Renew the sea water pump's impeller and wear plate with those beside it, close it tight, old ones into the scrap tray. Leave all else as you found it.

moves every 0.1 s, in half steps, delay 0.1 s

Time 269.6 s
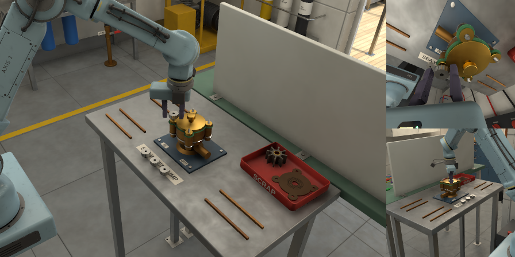C538 R494657464500600500599500514034e421572450

R493500514500384500500
R490500511500384500500
R487500509500384500500
R486498506500386500500
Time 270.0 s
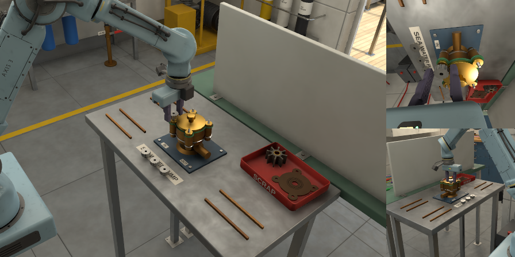C538 R493657467500600500552500586034e422570443

R485498503500386500500
R485502499500388500500
R484500496500390500500
R486498493500392500500
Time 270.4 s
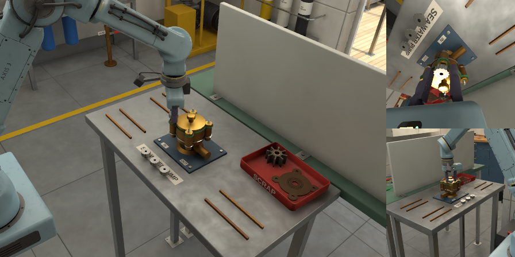C538 R489657468500600500467500595034e423569437

R488500492500394500500
R492502489500394500500
R493500487500394500500
R494500486500396500500
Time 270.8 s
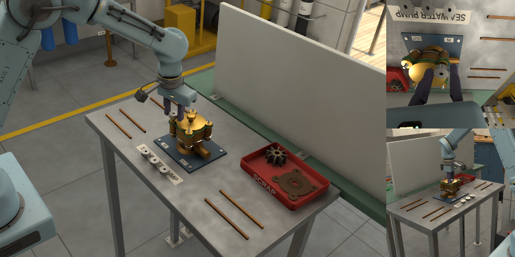C538 R487657465500600500405500531034e423567431

R498500486501398498500
R503500486501398498500
R505500487500400500500
R506500488499400502496
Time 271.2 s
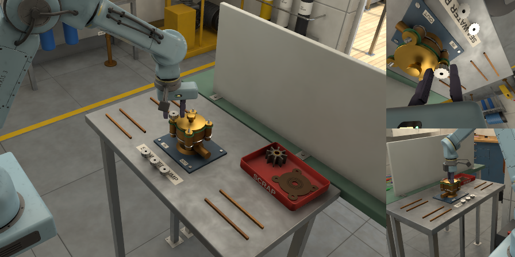C538 R487657463501600500407500464034e425567425

R510500489500398500500
R514500494500394500500
R513500497500414500488
R506500501500456500500
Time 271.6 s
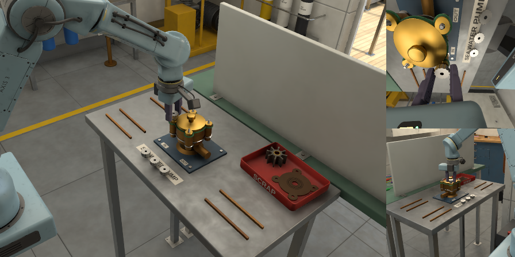C538 R489657461500600499458500409028e429569421

hold
hold
hold
R498500499500500500490
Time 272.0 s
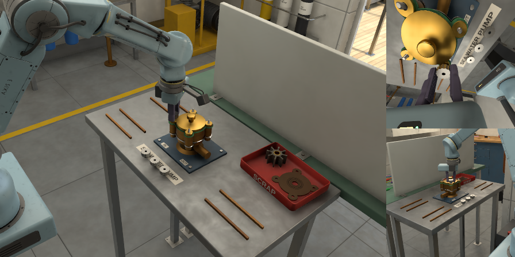C538 R490657461500600500469500405025e429569420

hold
hold
R495500502500546500500
R490500506502590501500
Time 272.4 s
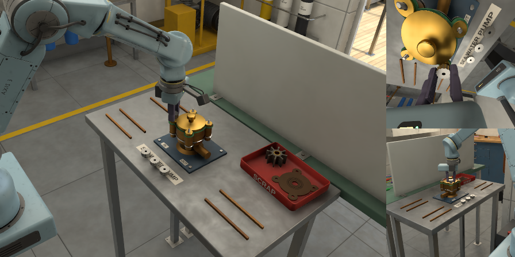C538 R489657461500600500464500407025e428569421

R491500509500604500500
R493500510500608500500
R495500511500608500500
R496500512500606500500
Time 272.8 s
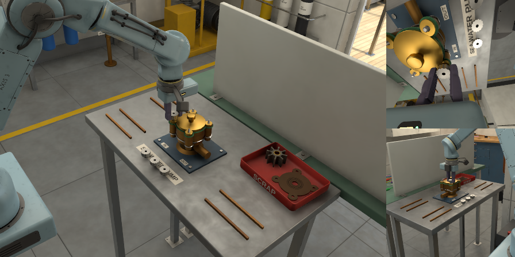C538 R488657463500600500408500461024e425568427

R498500513500606500500
R503500513500606500500
R505500512500606500500
R506500510500604500500
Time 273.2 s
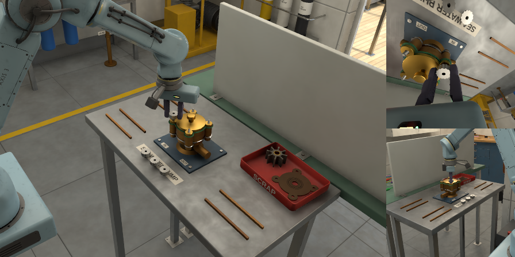C538 R488657465500600500408500540024e423568433

R509500509500604500500
R510500507500608500500
R512500506500612500500
R513500502500612500500
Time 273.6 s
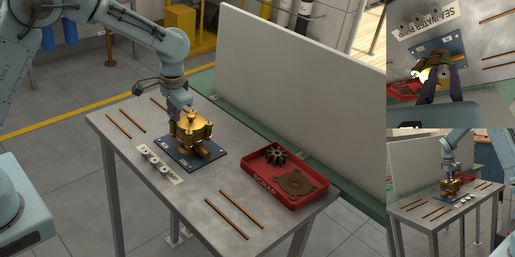C538 R489657467500600500466500594024e423569438

R513500500500612500500
R513502497500612500500
R512502495500614500500
R511502492500618500500
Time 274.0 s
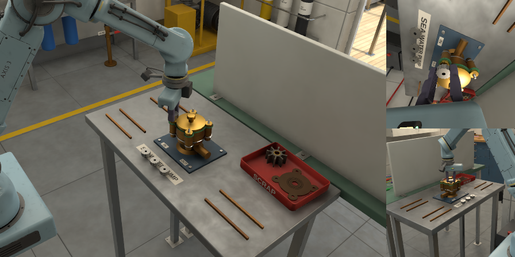C538 R492657467500600500549500587024e422571445

R510502489500618500500
R506502488500618500500
R503502486500618500500
R500502487500618500500
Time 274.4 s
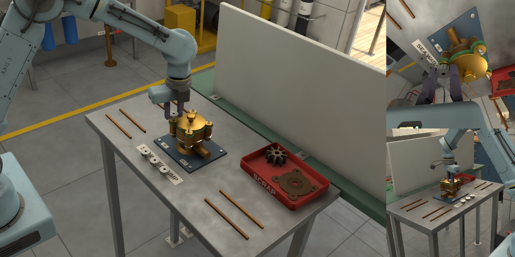C538 R493657465500600500599500516024e420572451

R497502487500618500500
R495502488500614500500
R492502489500612500500
R493502492500578500500
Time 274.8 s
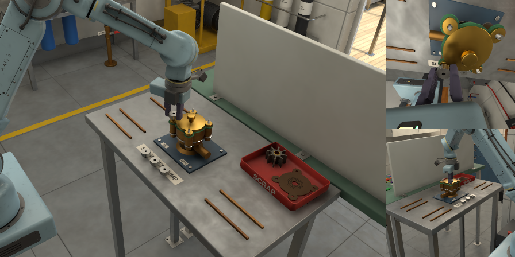C538 R493657462500600500574500433024e417575458

R496502498500528500510
R498502499500504500509
hold
hold
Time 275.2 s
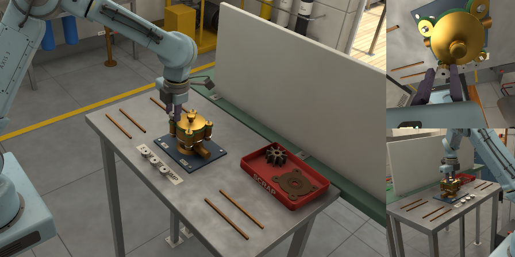C538 R492657461500600500557500418034e416575460

R500500500500496500500
R505500503499460502500
R512500504500414500500
R513500509500390500500
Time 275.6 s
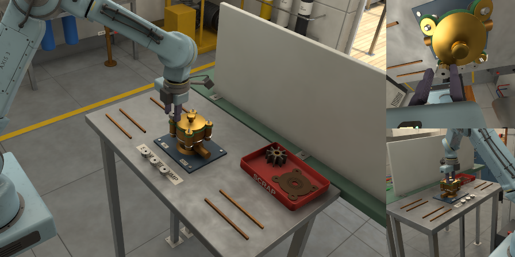C538 R493657462500600500573500432034e418574457

R509498513500382500500
R503500517500382500500
R499498515500386500500
R495500515500384500500
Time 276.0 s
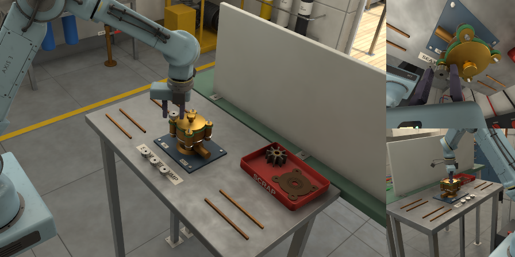C538 R494657465500600500599500514034e421573450

R493500514500384500500
R490500511500382500500
R487500509500386500500
R484500505500386500500
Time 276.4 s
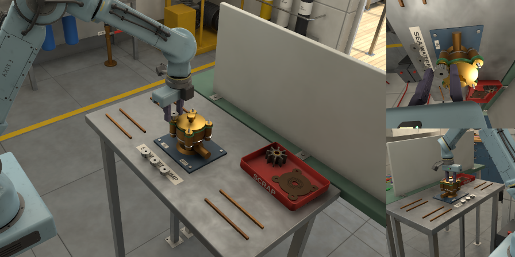C538 R493657467500600500551500586034e423571443

R485498503500388500500
R485500499500390500500
R484500496500390500500
R486500493500392500500
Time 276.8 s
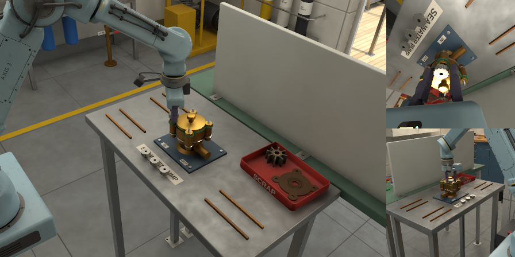C538 R489657468500600500468500595034e423569437

R489500490500394500500
R492500489500392500500
R493500487500394500500
R496500487500396500500
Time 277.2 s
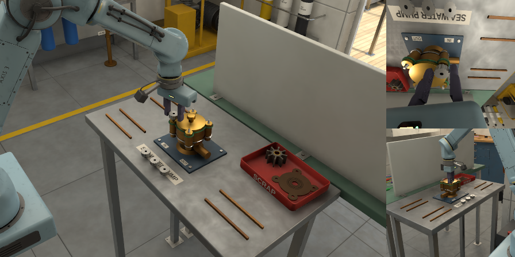C538 R487657466500600500408500540034e424567431

R499498484500398500500
R501500485500400500500
R505500487500400500500
R506500488500398500496
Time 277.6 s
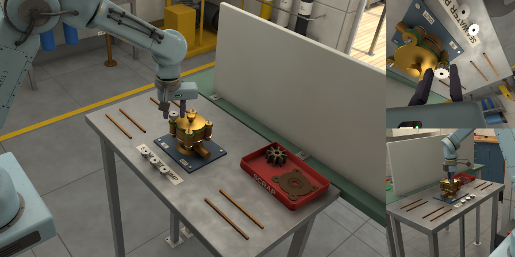C538 R487657462500600499407500464034e425567425

R509500491500400500500
R513500496502398501500
R514500498502414501488
R507500499500456500500
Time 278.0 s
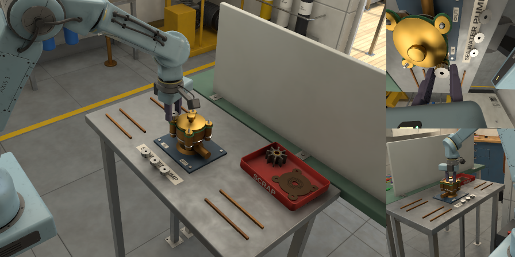C538 R489657461500600500464500407025e429569420

hold
hold
hold
R498500499500500500490
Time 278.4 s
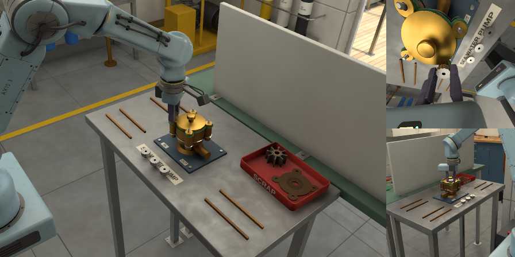C538 R490657461500600500469500405025e429569420

hold
hold
R495500502500546500500
R490502506500592500500
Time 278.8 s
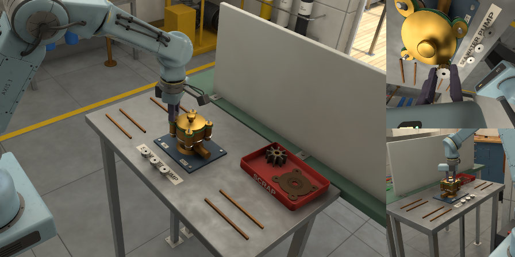C538 R490657461500600500464500407024e429569421

R491502509500606500500
R493502510500606500500
R495502511500606500500
R496502512500606500500
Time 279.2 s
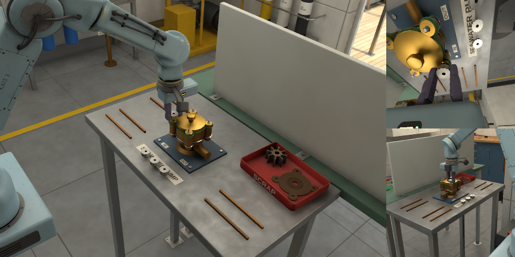C538 R488657462500600500408500460024e425568427

R498502513500608500500
R503502513500606500500
R504502513500608500500
R507502513500608500500
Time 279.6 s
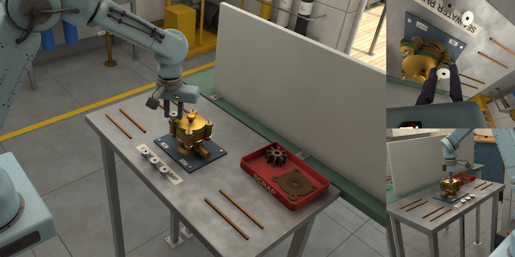C538 R487657465500600500408500539024e423568432

R509502509500606500500
R512502508500610500500
R512502506500612500500
R514502503500612500500
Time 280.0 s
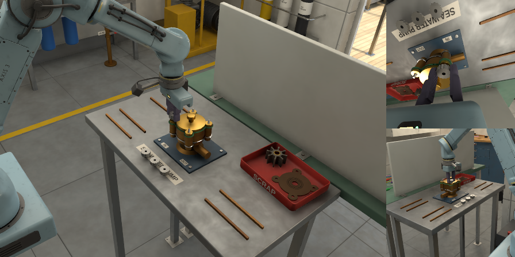C538 R489657467500600500465500594024e423569438

R513502500500614500500
R513502497500614500500
R512502495500616500500
R511502492500616500500
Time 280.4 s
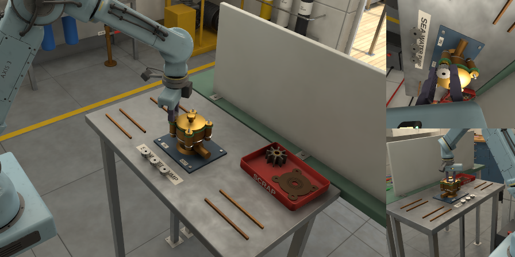C538 R492657467500600500549500587024e422571445

R510502489500618500500
R506502488500618500500
R505502487500620500500
R500502487500618500500
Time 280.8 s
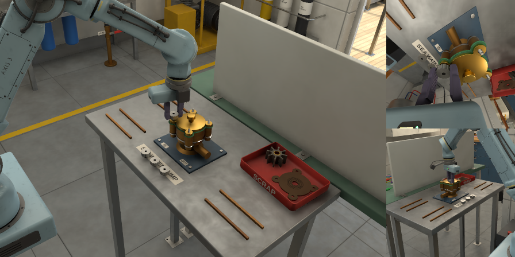C538 R493657465500600500599500516024e420573451

R497502487500616500500
R493502487500618500500
R492502489500612500500
R493502492500574500500
